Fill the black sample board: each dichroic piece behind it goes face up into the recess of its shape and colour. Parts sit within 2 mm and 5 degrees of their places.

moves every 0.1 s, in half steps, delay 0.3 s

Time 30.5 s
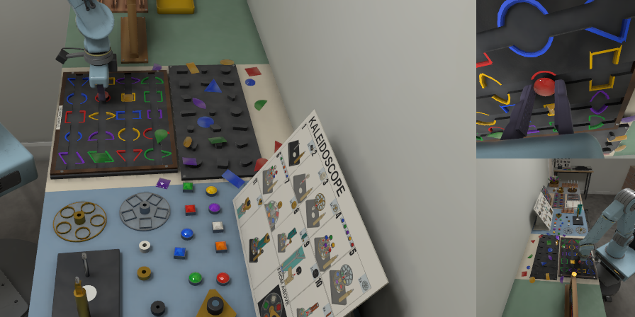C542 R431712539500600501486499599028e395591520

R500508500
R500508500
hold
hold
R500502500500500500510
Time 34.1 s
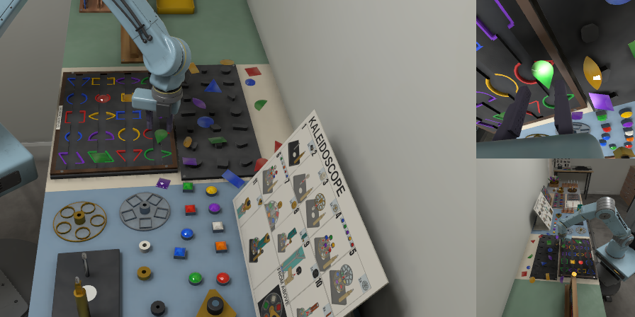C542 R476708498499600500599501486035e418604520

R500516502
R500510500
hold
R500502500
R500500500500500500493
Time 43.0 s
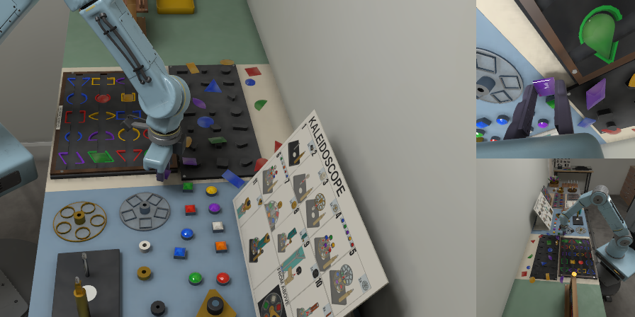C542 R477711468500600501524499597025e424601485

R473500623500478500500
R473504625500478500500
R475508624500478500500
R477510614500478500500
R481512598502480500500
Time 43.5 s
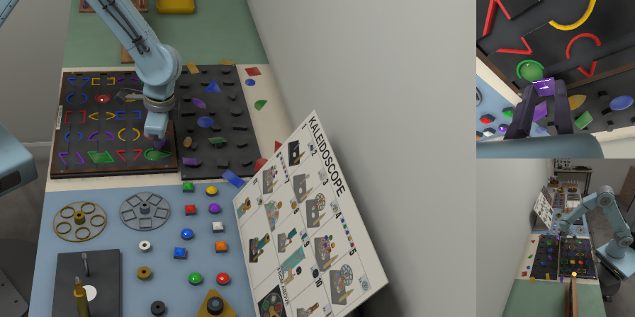C542 R472709495500600501506499600025e418597498

R486510565502486500500
R493506531500494500500
R497502512
R501502504
hold
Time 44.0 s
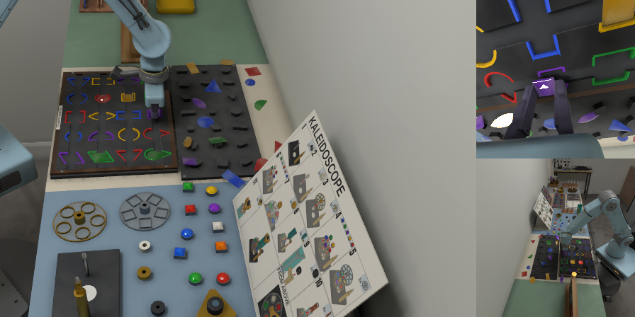C542 R466712522500600501487499599025e415599511

hold
R500504498
R500510498
R500512500
R500510500
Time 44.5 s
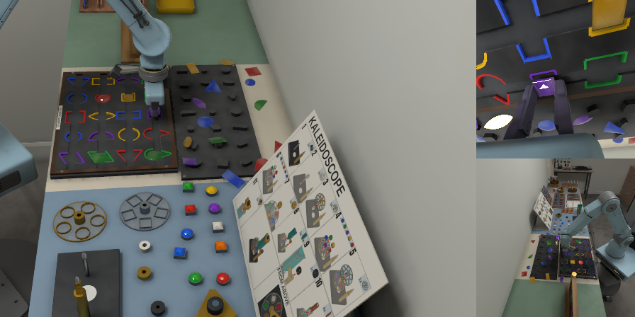C542 R466712524500600501487499599025e415599512

R500510500
R500510500
hold
hold
R500500500500500500510
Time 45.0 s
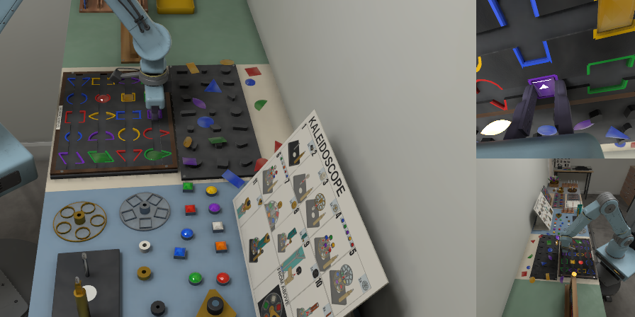C542 R466715524500600501487499599025e417600513

R500500500500500500504
hold
R500492502
R500480502
R502470502
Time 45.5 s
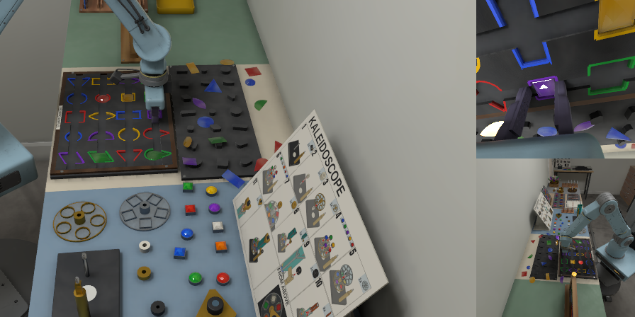C542 R466716524500600501487499599030e417601513

R505466503500504500503
R523468509500522500500
R543478518500544500500
R574494535500568500500
R600504548500588500495
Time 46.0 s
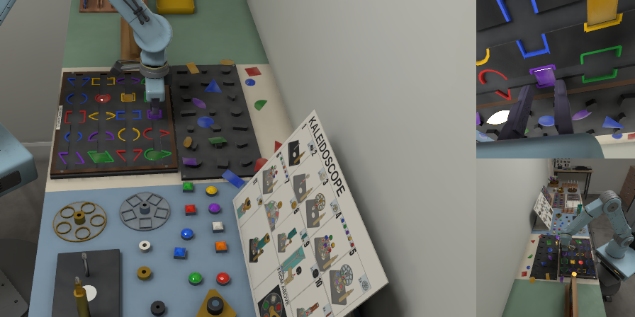C542 R467709525500600501490499600032e414598512

R605512551500594500500
R593512545500586500500
R565510530500560500500
R533508515500532500500
R514504503500514498500
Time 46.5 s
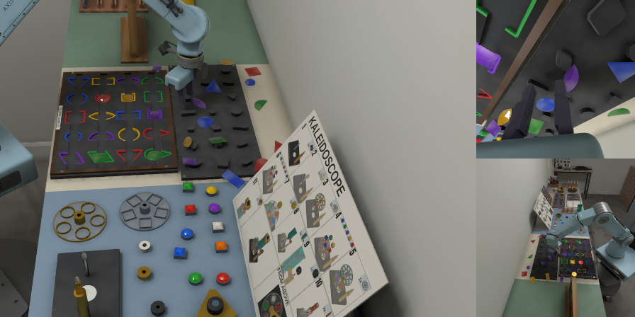C542 R490708535500600500559500581027e422610524

R504502501
hold
hold
hold
R498510500
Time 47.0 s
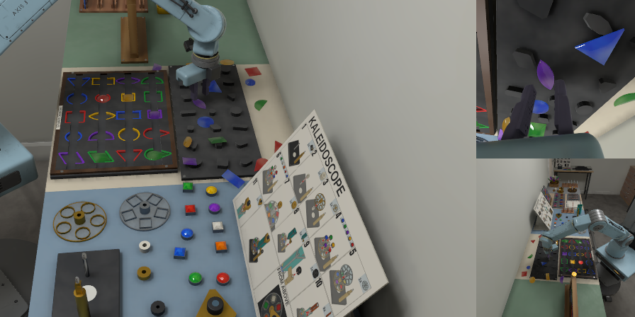C542 R497710538500600500575500566027e427618530

R498520500
R500524500
R500520500
R500516500
R500512500
hold
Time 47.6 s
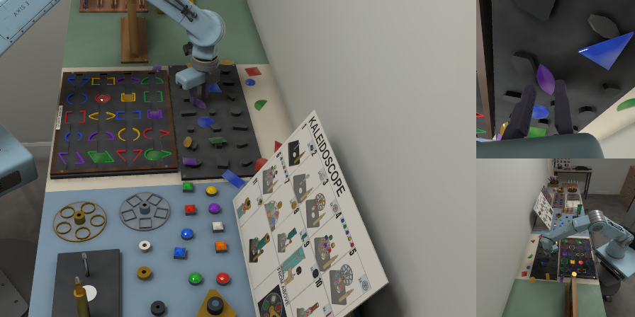C542 R497713538500600500575499566027e428619530

hold
R500500500500500500492
hold
hold
R500500500500500500495
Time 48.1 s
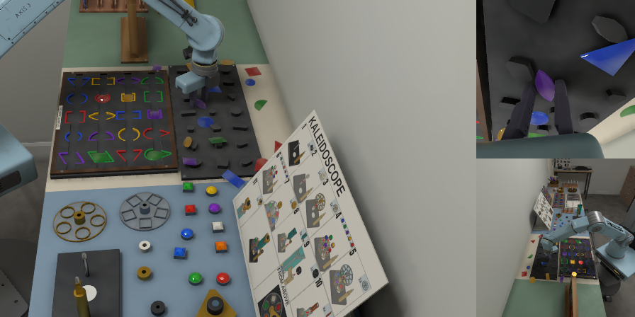C542 R497716538500600500575499566027e428621530

hold
hold
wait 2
R500492500
R500484500
R500476500
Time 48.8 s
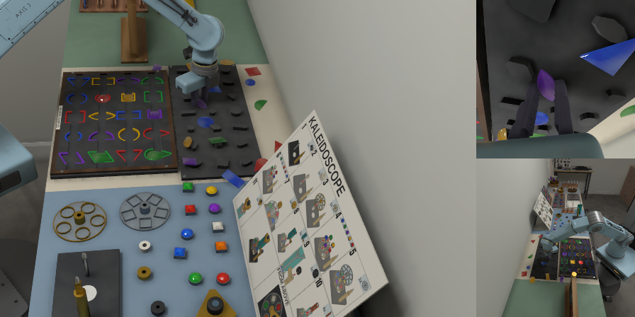C542 R497716538500600500575499566022e428621530

R496474501500496500500
R480478508500486500500
R457484517500474500500
R431494528500460500500
R406498535500450500500
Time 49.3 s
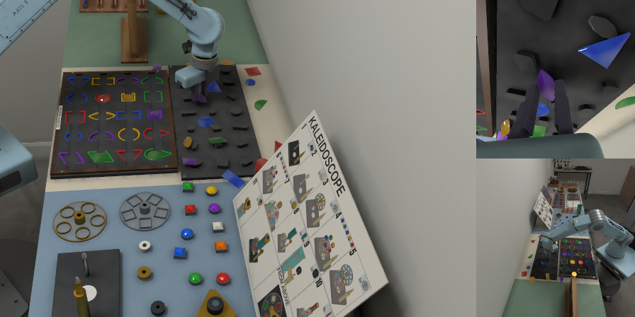C542 R496710538500600501573499568022e427618530

R395500541500446500500
R391500542500444500500
R391502542500444502500
R391506542500444502500
R402510538500448500500
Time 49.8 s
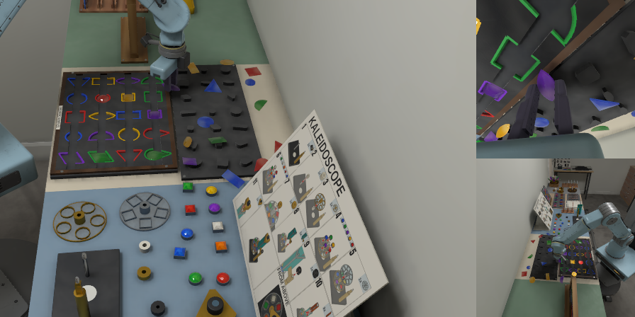C542 R473709547501600501539499592022e415607529

R415512533500452500500
R442510522500466500500
R471508512500482500500
R489504504
R498500502500498502500
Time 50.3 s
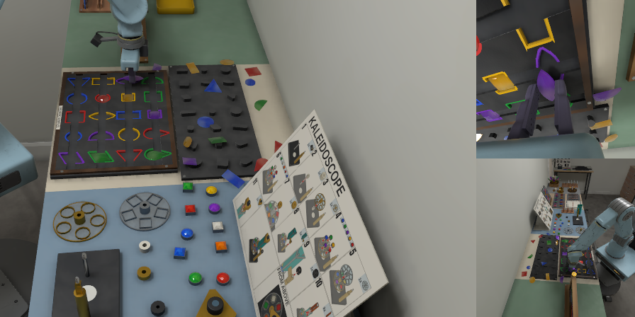C542 R447712558500600501491499600022e402599530

hold
R502500500500500500500
hold
hold
R500506498
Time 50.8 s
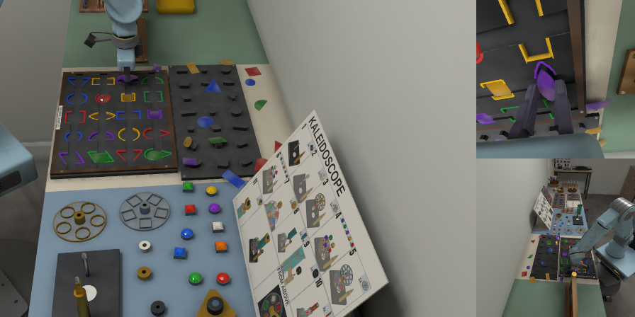C542 R445712559500600501486499599022e401599530

R500512498
R500512500
R500508500
R500508500
R500510500
hold
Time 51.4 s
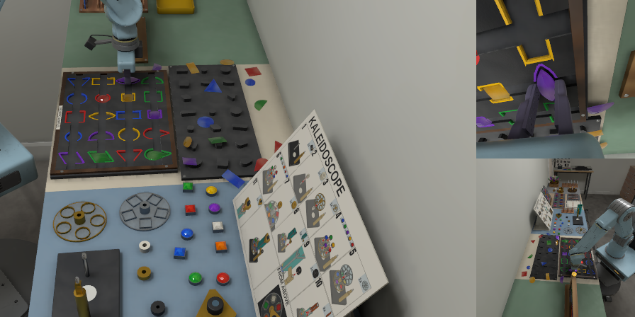C542 R445714559500600501486499599022e402599531

hold
hold
R500500500500500500510
R500500500500500500504
hold
hold
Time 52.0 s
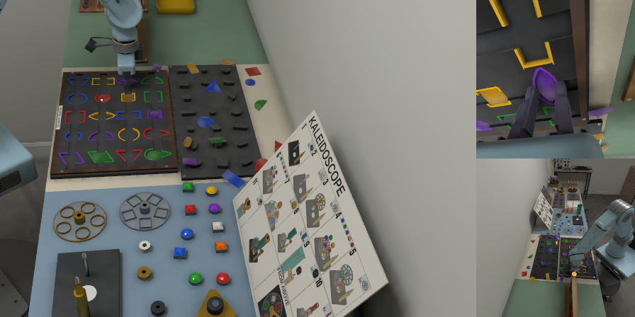C542 R445716559500600501486499599022e403600531

R500496502
R500486502
R502476500
R502466498500498500500
R513466488500486500520
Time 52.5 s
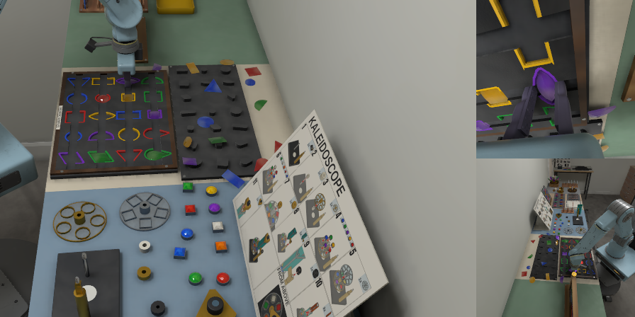C542 R445715559500600501486499599026e403600531

R533472472500468500500
R558484449500446500500
R580492431500430500500
R593498418500420500500
R601500413500416500500
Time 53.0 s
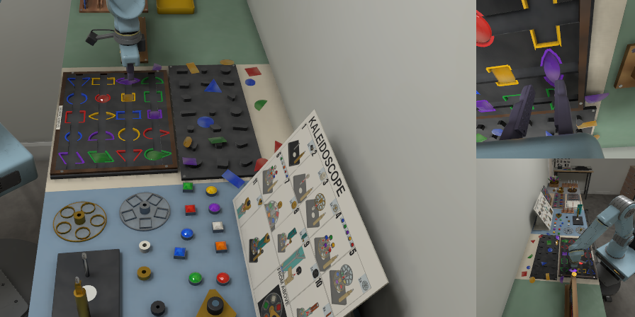C542 R448708556500600501475499597033e402597526

R601502413500416498500
R601506413502416498500
R595510418502420500500
R588512425500424498500
R566512443500438498500
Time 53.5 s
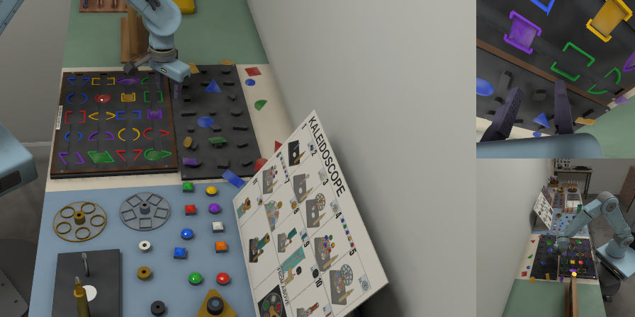C542 R473707534500600500416500555046e419601509

R538508465500460498500
R515504487500480498500
R505502497
hold
R500500500
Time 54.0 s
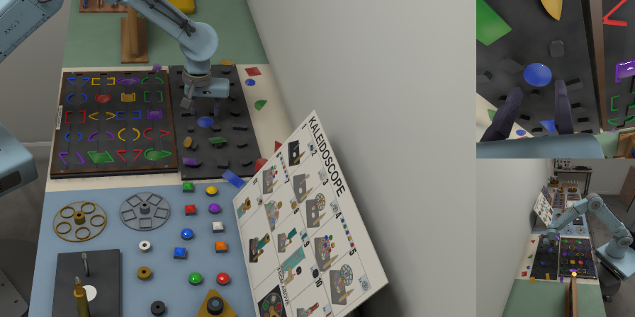C542 R493709517500600501400500497046e432609494

hold
hold
R498510500
R498522500498500502500
R500526500
R500522500
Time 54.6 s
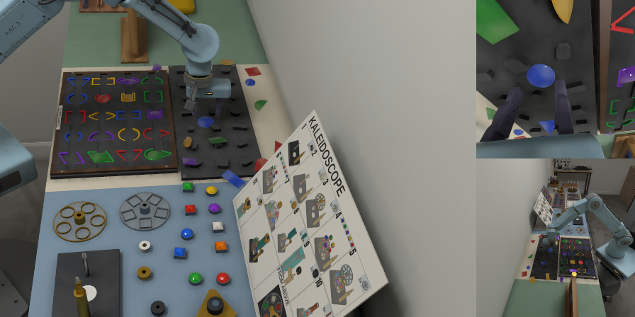C542 R493710516500600501400500494046e432610494

R500514500
R500510500
hold
hold
R500500500500500500492
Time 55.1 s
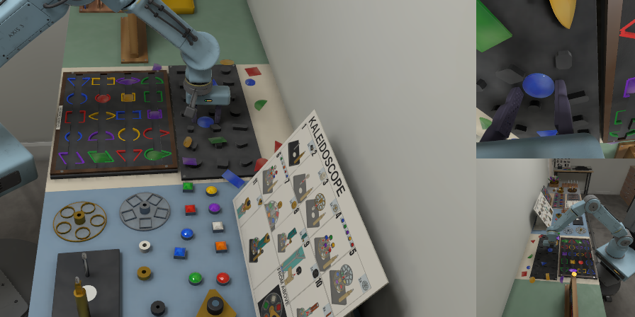C542 R493715516500600500400500494046e434612495

hold
hold
R500500500500500500495
hold
hold
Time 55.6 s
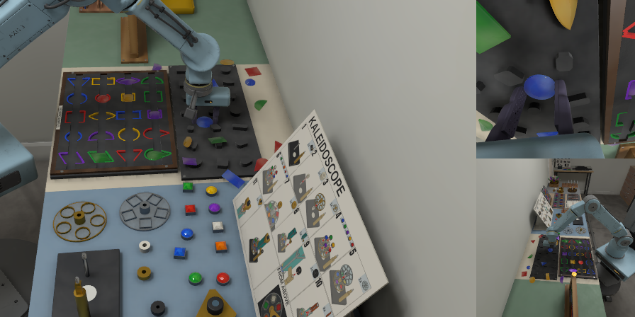C542 R493716516500600500400500494041e435613495

R500492502
R500484502
R498476500
R496474501500504500500
R480478506500514500500
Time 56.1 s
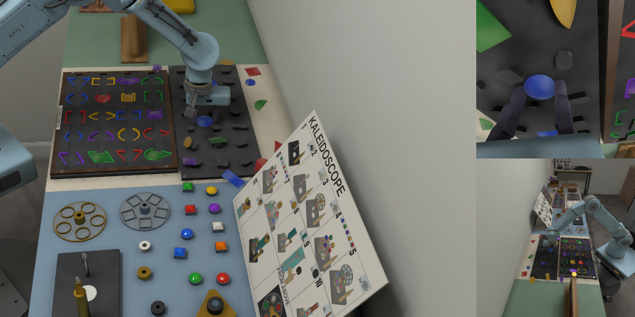C542 R493715516500600500400500494040e435612495

R459486512500526500500
R428492519500542500500
R405498524500554500500
R391500530500558500500
R387500531500558500500
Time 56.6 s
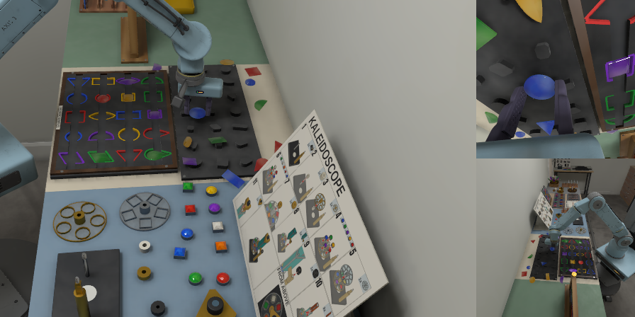C542 R487709518500600500400500509040e429607496

R387500531500558500500
R387500529500560502500
R387500529500560502500
R387500531500558502500
R387504531500558500500
